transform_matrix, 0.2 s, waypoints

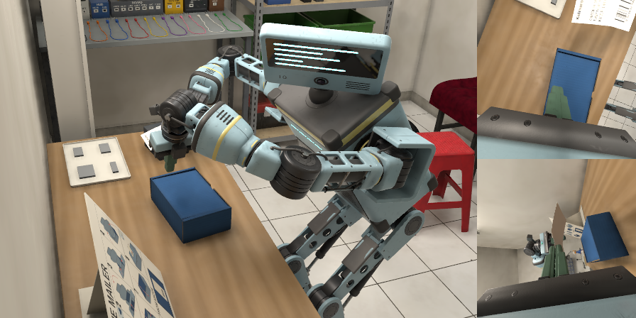R 510 -212 171, 63 77 7, 5 5 -100, 0. L 608 9 171, 2 -33 -94, -100 -5 0, 0. Base. Camera 1007 1170 917, -40 -77 -51, -90 44 3
right matrix: 0.773 0.045 0.633 0.510 -0.635 0.050 0.771 -0.212 0.003 -0.998 0.067 0.171; gripper: 0.000
left matrix: 0.043 -0.999 0.019 0.608 -0.943 -0.046 -0.328 0.009 0.329 -0.004 -0.944 0.171; gripper: 0.000
base: 0.000 0.000 0.000

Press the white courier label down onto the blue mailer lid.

right matrix: 0.767 0.052 0.639 0.523 -0.641 0.052 0.766 -0.189 0.007 -0.997 0.074 0.171
left matrix: 0.042 -0.999 0.019 0.608 -0.943 -0.046 -0.329 0.009 0.330 -0.004 -0.944 0.171
